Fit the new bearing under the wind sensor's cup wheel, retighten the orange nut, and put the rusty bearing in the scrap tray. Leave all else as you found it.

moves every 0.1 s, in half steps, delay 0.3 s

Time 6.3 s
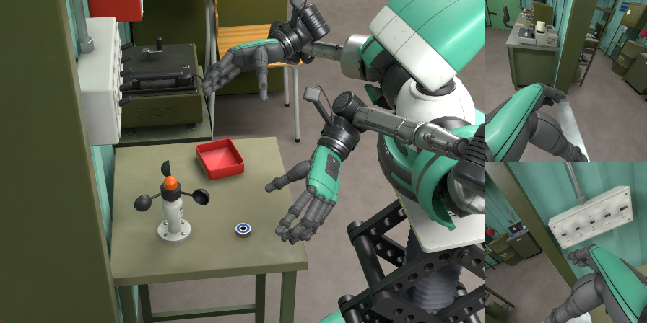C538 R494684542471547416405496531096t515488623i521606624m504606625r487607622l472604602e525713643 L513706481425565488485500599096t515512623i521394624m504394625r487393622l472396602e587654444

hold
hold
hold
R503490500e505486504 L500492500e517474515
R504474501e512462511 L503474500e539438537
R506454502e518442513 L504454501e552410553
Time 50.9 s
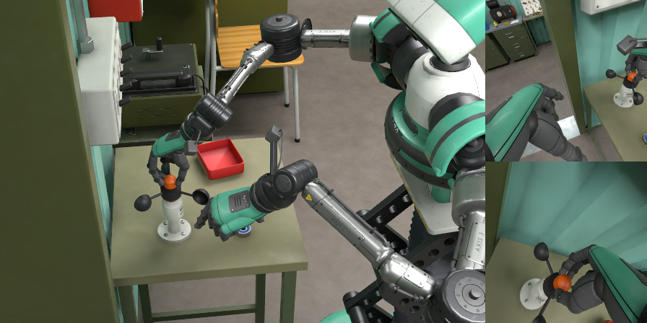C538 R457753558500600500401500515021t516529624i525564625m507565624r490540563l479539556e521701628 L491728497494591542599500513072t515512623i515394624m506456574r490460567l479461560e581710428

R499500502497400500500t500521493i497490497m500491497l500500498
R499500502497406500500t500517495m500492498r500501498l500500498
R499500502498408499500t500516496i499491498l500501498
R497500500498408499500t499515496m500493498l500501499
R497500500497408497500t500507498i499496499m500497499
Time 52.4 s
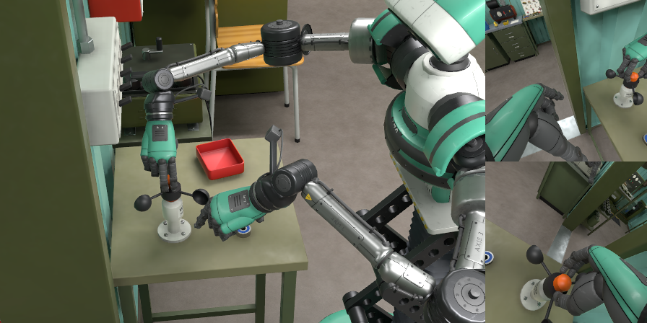C538 R456753558500600500504500400036t516521624i524572625m506572625r491540561l479539555e521705627 L490728497494591542599500513072t515512623i515394624m506456574r490460567l479461560e581710428

R500500503502560501500
R502498501500588500500r499500502l500500502
R503500500500598500500
R503498497499596502500r500500502
R501500498499596502500r500501501e510500516
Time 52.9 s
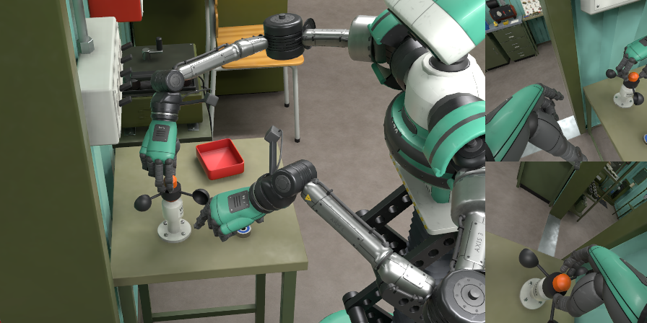C538 R456753559500600501476501403038t515520624i524573625m507573626r491540564l479539558e523703633 L490728497494591542599500513072t515512623i515394624m506456574r490460567l479461560e581710428

R501498498500600500500
R500500500500606500500
R498498499502612501500
R498498499502618501500
R498498499502622501500
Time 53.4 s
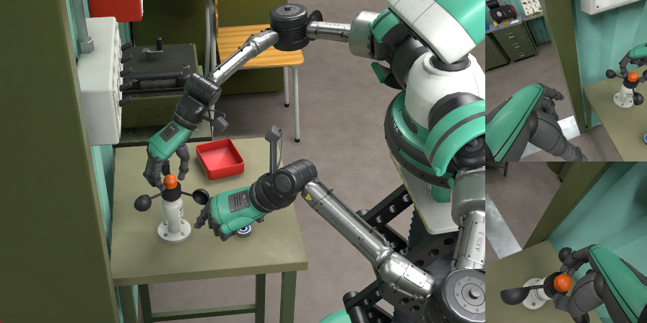C538 R457753558501600500412501453038t515520624i524573625m507573626r490540566l479539559e527701640 L490728497494591542599500513072t515512623i515394624m506456574r490460567l479461560e581709428

R500500500502622501500t500502500i500497500m500496500
R500500500503622500500t500504500i500495500m500494500e473506388
R502500501503616500500t500504500i500495500m500494500
R503498500504586498500t500504500i500495500m500495500
R504500501503544497500t500501500i500496500
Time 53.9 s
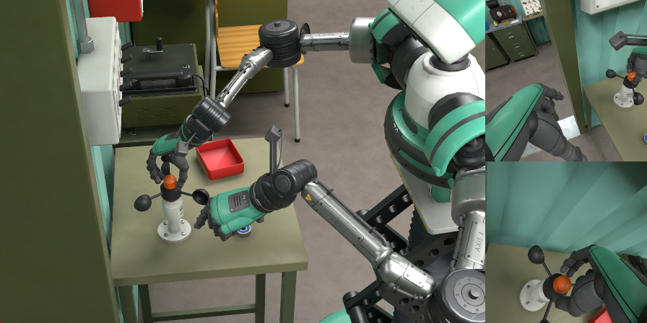C538 R456753558499600499419500559033t515522624i524570625m507570626r490540566l479539559e519704619 L490728497494591542599500513072t515512623i515394624m506456574r490460567l479461560e581710428

R503500503500488497500t501510498i499495499m499494498r500500499
R502500501498442499500t502522494i499490497m499488495r500500497l500500498
R502500501500406500500t502523493i499490497m499488495l501500497e511488590
R502500501500390500500t501524492i499489496m500488495r500500497
R502500501500382497500t501525491i498488496r500500497l501501497
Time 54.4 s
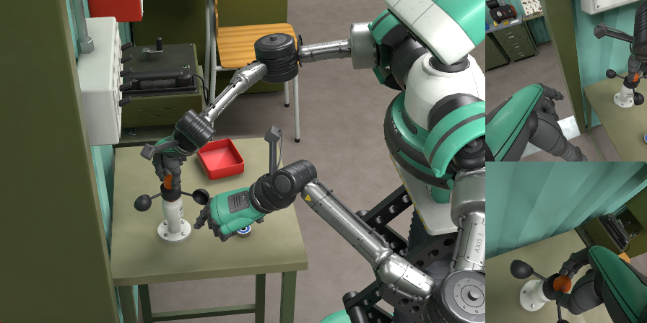C538 R456753558500600500439500579024t516526624i523565625m506565625r490540565l479539559e518704609 L490728497494591542599500513072t515512623i515394624m506456574r490460567l479461560e581710428

R502500501500380497500t501528490i498485495m500485494e532492597
R502500501498380499500t501529489m499484493r500500497l500500498
R502502501498382499500t500525491i498487496m499486494l500500498
R502502501498390499500t500521493i498490497m499488496r500501497l500500498e520490541
R500500503497398500500t500517495i498491498m500490497l500501498
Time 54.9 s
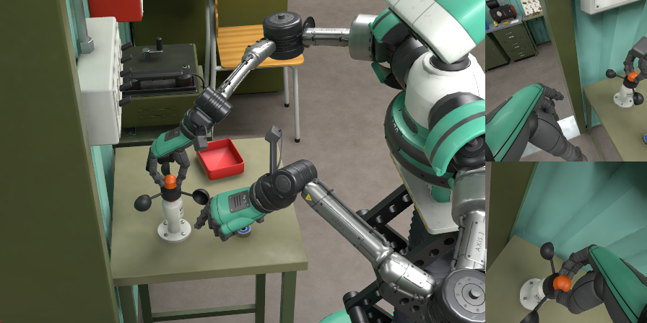C538 R456752558500600501401501485021t516528624i525564625m507565625r490540560l479540555e524702636 L490728497494591542599500513072t515512623i515394624m506456574r490460567l479461560e581710428

R499500502497402497500t500514496i498492498m500491497r500501498
R499502502497404497500t500512497i498493498m500492497l500501499
R499502502498404499500t499509498i499495499m500494498r500501499
R499500502498408499500t500504499i500498499m500498499
R499500502498416499500t500501500i501501500m500501500r500500501l500499501
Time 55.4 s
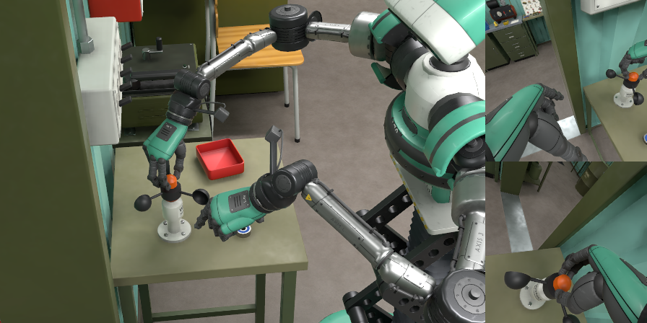C538 R456752558500600501443501418022t516528624i524564625m506565626r490541557l479540552e526701640 L490728497494591542599500513072t515512623i515394624m506456574r490460567l479461560e581710428

Rt500499500i500501500m500501500
R500500500498494499500t499499500i500502500m500502500
R502500501500544500500t499498499i500502500m500502500e514490539
R502502501500580500500t499496500i500505500m500505500
R502500501500598500500t499494500i500506500m500506500r500499504l501499502
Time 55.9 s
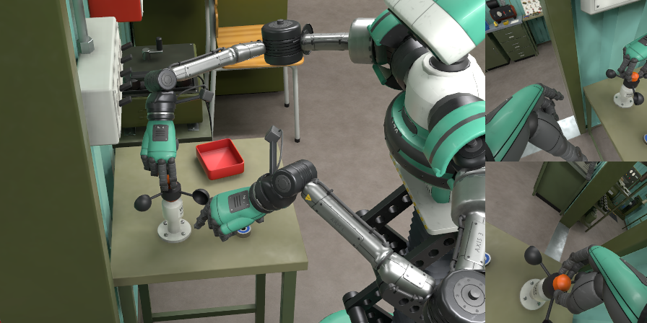C538 R456752558500600500500500400026t517526624i524566625m506567626r490541558l478540553e522705629 L490728497494591542599500513072t515512623i515394624m506456574r490460567l479461560e581710428

R503500500500598500500t499496501i499504500m500504500l501498503
R501498498500596500500l500500505
R500498497500596500500r500500502
R498498499499600502500t500501500r500500502l500501503
R498498499502606501500
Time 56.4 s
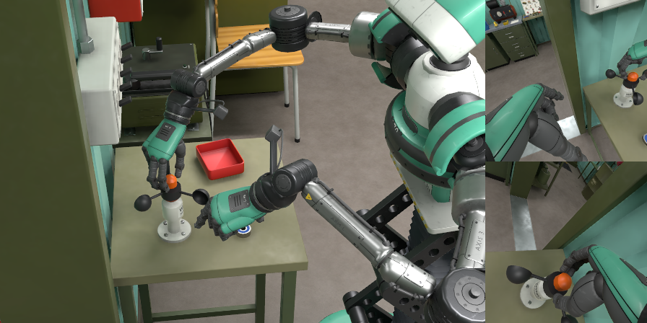C538 R457753559500600501436501423038t515520624i524573625m506573626r491540561l479538555e526701640 L490728497494591542599500513072t515512623i515394624m506456574r490460567l479461560e581709428

R500498500502614501500r499500502l501500501
R500498500502620501500r499500502
R500498500502622501500t500501500i500499500m500499500r500500502l500500501e467504404
R498500499503622500500t500506500i500495500m500494500
R500498500503622500500r500500501
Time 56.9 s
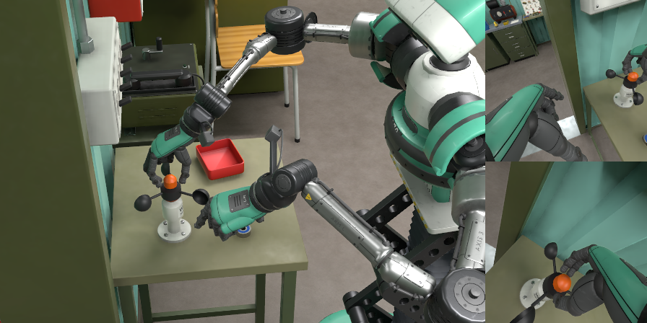C538 R457752558500600499400500502037t515521625i524573625m506573626r490540564l479539559e524700635 L490728497494591542599500513072t515512623i515394624m506456574r490460567l479461560e581709428

R503500500501598498500t500505500i500495500m500494500
R503500500501562498500t500502499i500499499m500499499
R502500501501510498500t501512497i499495499m500495498r500500499l501500498e498494487
R502500501501460498500t503525492i499490497m500489495r500500497
R500500503501420498500t504535485i498484494m499483492l501500497
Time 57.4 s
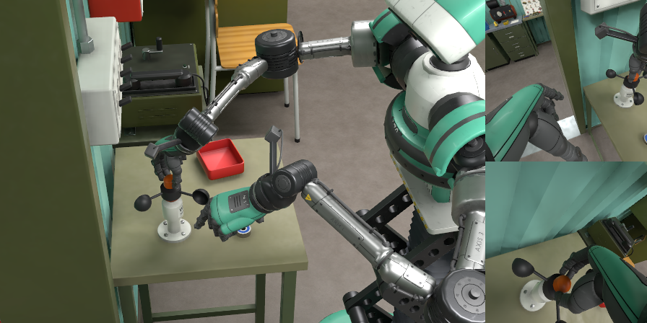C538 R456752558499600499443500582027t514525625i524567625m506566626r490540566l478539560e518703611 L490728497494591542599500513072t515512623i515394624m506456574r490460567l479461560e581709428

R500500503500396497500t504537483i498483494m499483492r500500497
R500500503498382499500i498483494m499482492r500500497l501500497e524488609
R500500503498378499500t503535484r500500497
R500500503498378499500t502533486i498485495m500484493r500500497l500500498
R499500504498382499500t501528489i498487496m500486495r500501497l500500498e531496570
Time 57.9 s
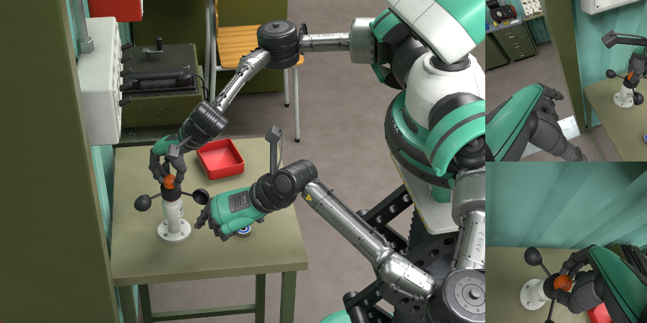C538 R457752558501600500410500544021t516529624i523565624m506565624r490540562l479539557e519702620 L490728497494591542599500513072t515512623i515394624m506456574r490460567l479461560e581709428

R500500503497388500500t500524492i498489497m500489496l500500498e523488550
R499498502497396500500t499521493i498491498m500490497r500501498l500501498
R499498502497402500500t499517495i498492498m500491497r500501498
R499496502497404500500t499516495i498493498m500492497l500501499
R499496502498404499500t500514496i499493498r499501499l500501499
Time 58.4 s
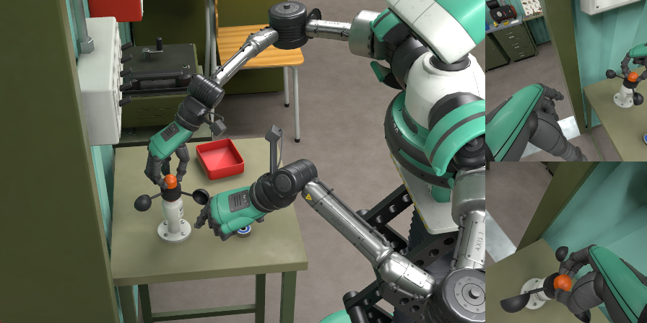C538 R457752558501600501419501441022t516529624i524565625m506566625r490541558l479540553e526699640 L490728497494591542599500513072t515512623i515394624m506456574r490460567l479461560e581710428

R497494500498404499500r499501499
R497494500497408500500t501519494i499491497m499489496l500501499
R498494499497426500500t501522493i498490497m499488495r500501499
R500496500497460500500t501523493i498489497
Rt501523492m500488495
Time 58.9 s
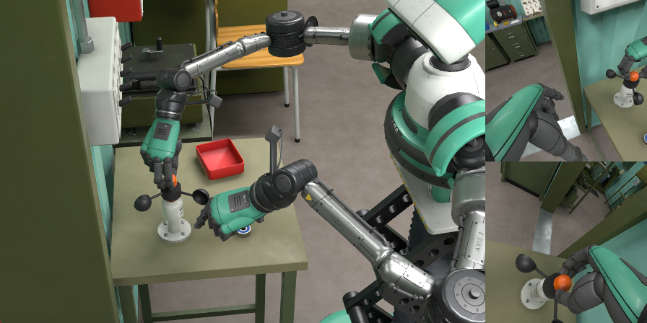C538 R456751558500600501486501401023t515528624i524565625m506566625r490542556l478541551e523703632 L490728497494591542599500513072t515512623i515394624m506456574r490460567l479461560e581710428

hold
Rt501520493i499491497m500489496
Rt500514496i499494498m500492497
hold
R500498500
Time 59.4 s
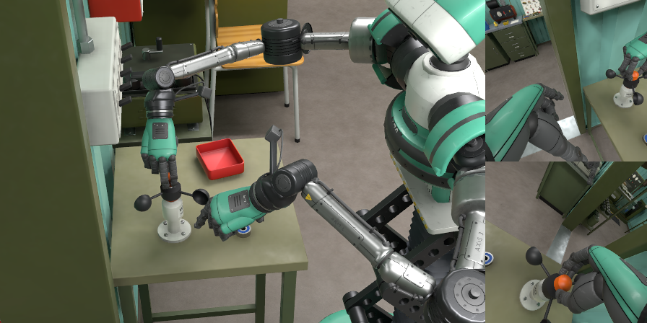C538 R456751558500600500504500400022t514528624i524565625m507566625r490543556l478542551e522704628 L490728497494591542599500513072t515512623i515394624m506456574r490460567l479461560e581710428

R500496500500502500500t501515496
R500494500500508500500e501490508 L496502507t500495501i500504501
R500492500500514500500 L488506519t500490502i500510502
R500488500500522500500 L477510538t500489501i500511501
R500484500500528500500t502516496m499491497 L464516562t500487500i500513500
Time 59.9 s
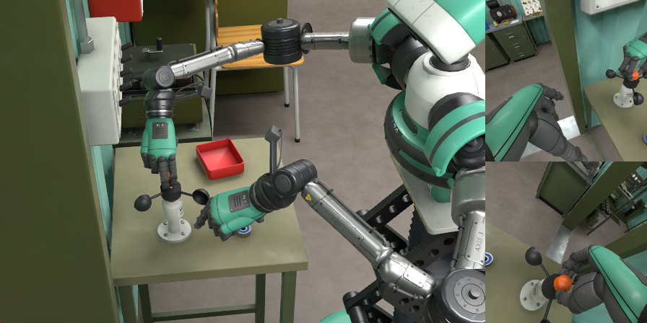C538 R456751558500600500502500400023t514528624i524565625m507566625r490543556l478542551e522703628 L490728498494591542599500513070t515511623i515396624m506456574r490460567l479461560e581710428

R499482502500534500500 L454522579t500498500i500502500
R500482500500536500500 L446526591t500484500i500516500m500500498r500499498l500500498
R502482501500534500500 L444526594t500496500i500503500m500501500r500500499l500499500e421524566
R500482503502530501500 L442526596500502503500t500487500i500513500m500500499r500500499l500500499e425518570
R497482516502522501500 L442526596t500504500i500495500m500500501r500500501l500500501e431514575
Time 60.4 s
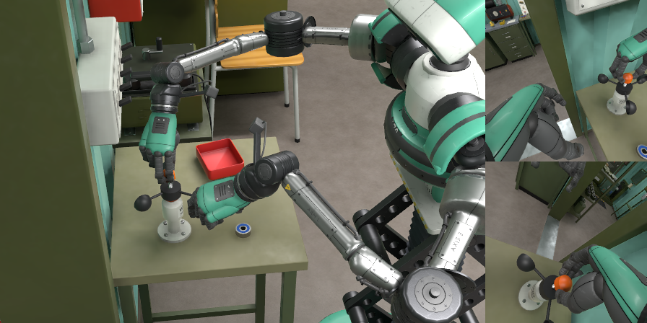C538 R456747558500600500477500403022t515528624i524565624m506566625r490543556l478542551e524701635 L481733513495591542599499513047t515496625i515412626m506456574r490460566l479461559e566717438

R495484536500514500500 L442528596
R490488560500508500500 L444528597t500506499
R487494582500508500500e524496540 L447530597
R485498590500510500500e527494542 L451528590
R488504583500510500500e525496538 L458528578
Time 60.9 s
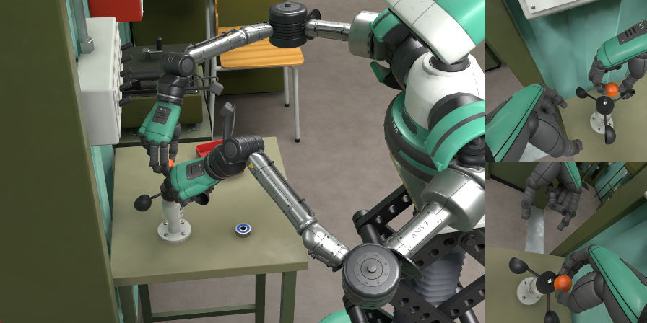C538 R455743565500600500460500408022t515528624i524565624m506566625r490543556l478542551e527699641 L466740537495591542599500512043t515493625i515413626m506456574r490460566l479461559e548721458

R490510569500510500500 L469526563
R491518559500508500500 L479518545
R490528550500508500500 L488510526
R493540544501510498500 L495506512
R494550537501510498500 L499502502500502500500
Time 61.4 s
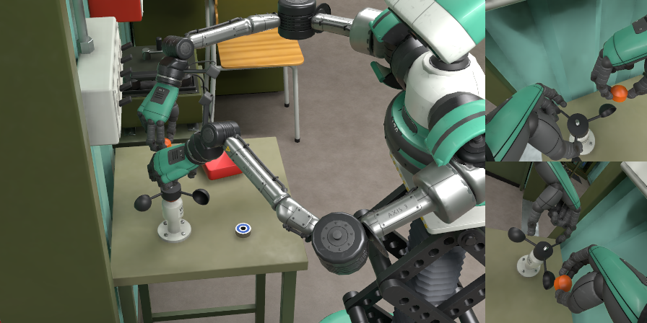C538 R452744583500600500453500412022t515528624i524565624m506566625r490543556l478542551e532698649 L457746555495591542599500512044t515494624i515413626m506456574r490460566l479461559e541721474

R495558530500510500500
R496570523500510500500
R498582517500512500500e507522504 L500498500
R499590513500512500500t501515496e504524498
R501594508500512503500e500528494
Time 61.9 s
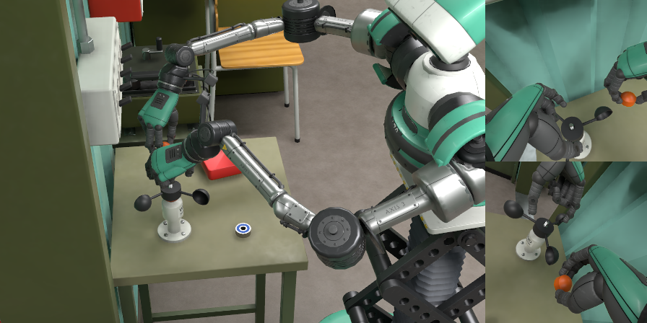C538 R450756593500600500446500416022t515528624i524565624m506566625r490543556l478542551e535702652 L456747557495591542599500511044t515494624i515413626m506456574r490460566l479461559e540721477

R500592503500510503500
R502584501t501516495
R500564500500504500500t501515496
R500544500
R501530498
